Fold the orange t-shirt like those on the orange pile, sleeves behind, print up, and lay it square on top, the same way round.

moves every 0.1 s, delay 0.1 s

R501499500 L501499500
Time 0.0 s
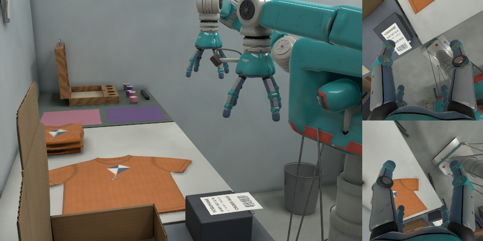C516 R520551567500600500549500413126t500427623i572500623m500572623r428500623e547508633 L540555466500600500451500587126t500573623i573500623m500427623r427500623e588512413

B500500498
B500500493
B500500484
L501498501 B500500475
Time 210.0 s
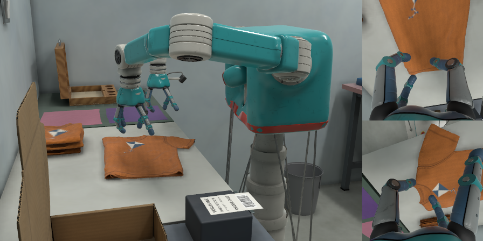C516 R477589600500600497426498433040t500473623i596500609m500527623r405500610e483540673 L463587533499600507574496567043t500528623i540500623m500472623r404500608e505516471

R495498498501515500500 L516499483498515500500
R495498498501515500500 L516500485498515500500
R496499498500514500500 L515500487499514500500
R496499498500513500500 L514500488499513500500
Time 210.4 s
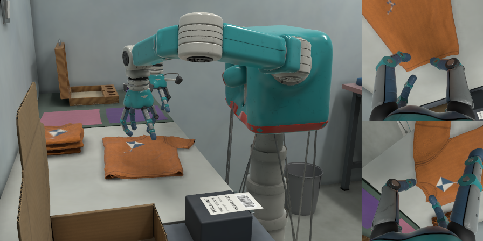C516 R474589599500600498411499454040t500473623i596500609m500527623r405500610e482540671 L470588525500600504589498546043t500528623i540500623m500472623r404500608e510516464

R496499497501512500500 L514500489498513500500e509495491
R496498497501512500500 L513501490498512500500
R496498498501511500500 L512500491499511500500
R497498499500510500500 L512500492499510500500
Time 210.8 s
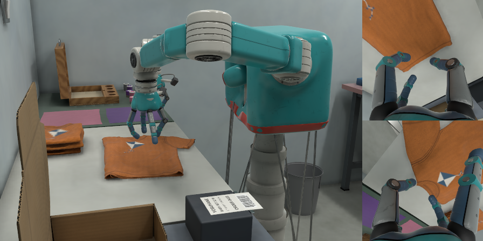C516 R472590597500600499404499473040t500473623i596500609m500527623r405500610e482541669 L476588520500600502596499527043t500528623i540500623m500472623r404500608e514515460

R498499498500510500500 L511501493499509500500
R497499498500509500500 L510501494499509500500
R497499498501507500500 L508501495499508500500
R499499499500504500500 L505500497
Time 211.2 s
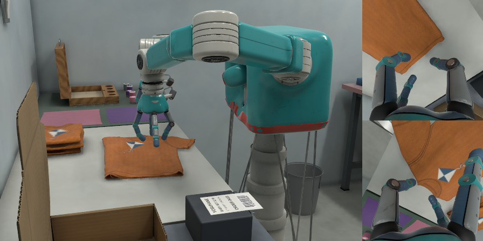C516 R471590597500600500401500487040t500473623i596500609m500527623r405500610e481541668 L481589517500600501599500513043t500528623i540500623m500472623r404500608e517515457

hold
hold
hold
R502502501t500497500m500502500 L502502501t500501500i523500501m500499500
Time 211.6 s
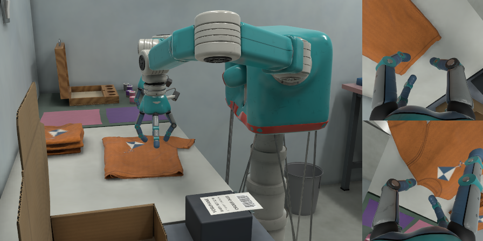C516 R470590596500600500400500491040t500473623i596500609m500527623r405500610e481541668 L482589516500600500600500509043t500528623i540500623m500472623r404500608e517515456

R503505502 L503506501i552500489
R503508502 L503509502i547500489
R503510502500499500500 L503510502500499501500i531500488
R504512502e501504502 L504511502i513500492
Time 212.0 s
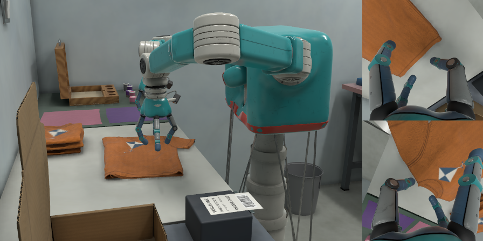C516 R471592597500600500400500491045t500471623i596500609m500529623r405500610e482542668 L482592516500600500600500509045t500529623i580500619m500471623r404500608e517516456

R504513502500499500500 L504513502500499500500i507500495
R504513502500499500500 L505514502i506500496
R504514503500499500500 L504514502500499500500i505500496
R504514502500499500500 L504514503500499500500i503500498
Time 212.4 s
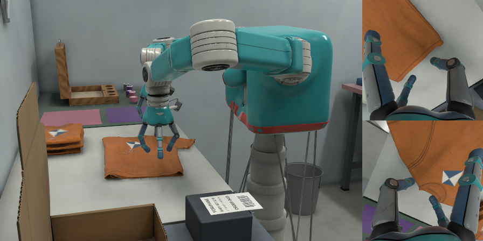C516 R472598598500600500401500489045t500471623i596500609m500529623r405500610e482545669 L484598517500600500599500511045t500529623i593500611m500471623r404500608e515519457

R504513502500499500500 L504513503
R504512502500499500500 L504512502500499500500
R504511503500499500500 L504511502
R504509502500499500500 L503509502500499500500
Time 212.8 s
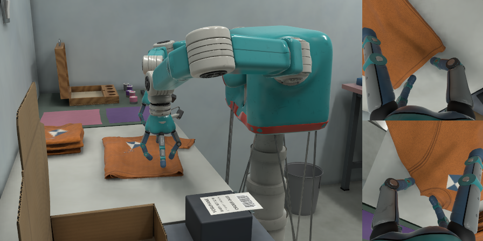C516 R473605599500600500401500488045t500471623i596500609m500529623r405500610e483549670 L485605518500600500599500512045t500529623i596500609m500471623r404500608e514523457

R502506501 L503507501
R501503501
hold
hold
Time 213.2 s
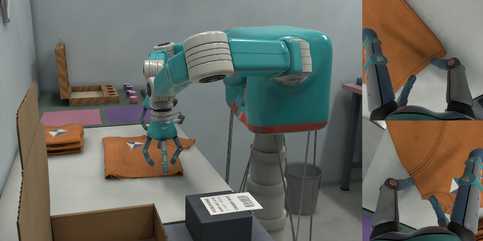C516 R474608600500600500401500487045t500471623i596500609m500529623r405500610e484551671 L486608519501600500599499513045t500529623i596500609m500471623r404500608e513525458

hold
R501502500 L500503500e498500502
R501506500 L500507500e497501503
R501508500 L500508500e498505501
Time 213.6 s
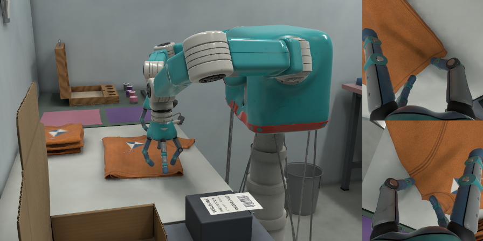C516 R474609600500600500401500487045t500471623i596500609m500529623r405500610e484551671 L486609519500600500599500513045t500529623i596500609m500471623r404500608e513525458

R501508500 L500508500e499506500
R501507499 L500507500
R501507500 L500507500
R501505500 L500505500
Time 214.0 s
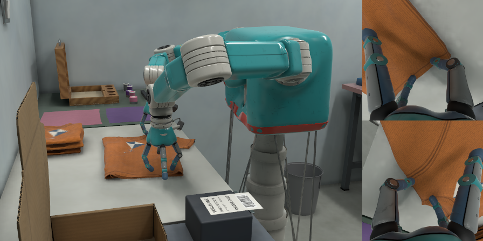C516 R474613600500600500401500487045t500471623i596500609m500529623r405500610e484553671 L486613519501600500599499513045t500529623i596500609m500471623r404500608e512527459

R501503500 L501503500
R501502500 L501502500
R501502500 L501502500
R500502500 L501502500
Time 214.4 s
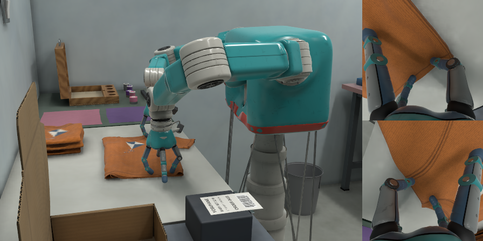C516 R474615600500600500401500487045t500471623i596500609m500529623r405500610e484554671 L486615519500600500599500513045t500529623i596500609m500471623r404500608e511529459

R500502500 L501502500
R501501500
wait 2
Rt500504501m500496501 Lt500495500m500504500
hold
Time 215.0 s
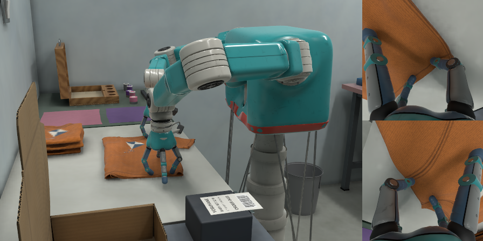C516 R474616600500600500401500487045t500471623i596500609m500529623r405500610e484555670 L486616519500600500599500513045t500529623i596500609m500471623r404500608e511529459

Rt500504500 Lm500504500
Rt500506500m500495500 Lt500496500m500504500
Rt500506500m500495500 Lt500496500m500504500
Rm500495500 Lt500496500
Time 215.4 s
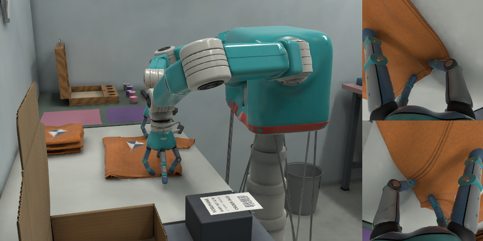C516 R474616600500600500401500487036t500475623i596500609m500525623r405500610e484555670 L486616519500600500599500513036t500524623i596500609m500475623r404500608e511529459

Rt500505500m500495500 Lt500496500m500504500
Rt500505500m500495500 Lt500496501m500504501
Rt500505500m500496500 Lt500496501
Rt500505500m500496500 Lt500496500m500504500
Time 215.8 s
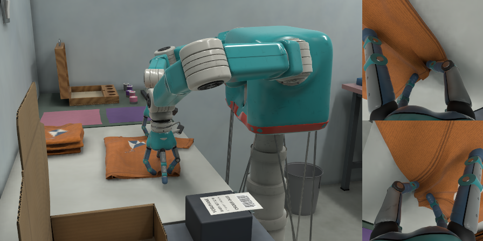C516 R474616600500600500401500487023t500482623i596500609m500519623r405500610e484555670 L486616519500600500599500513026t500519623i596500609m500479623r404500608e511529459

Rt500505500m500496500 Lt500495500m500505500
Rt500505500m500496500 Lt500495500m500505500
Rt500504500m500496500 Lt500496500m500504500
Rt500504500m500496500 Lt500496500m500504500
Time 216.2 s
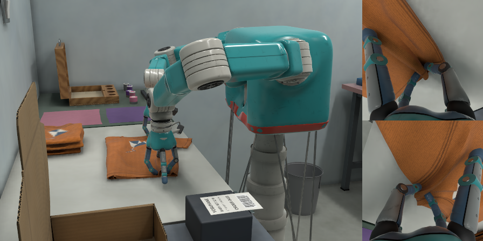C516 R474616600500600500401500487012t500489623i596500609m500514623r405500610e484555670 L486616519500600500599500513016t500513623i596500609m500484623r404500608e511529459

Rt500504500m500496500 Lt500496500m500504500
Rt500504500m500496500 Lt500496500m500504500
Rt500504500m500496500 Lt500496500m500504500
Rt500504500m500496500 Lt500496500m500504500
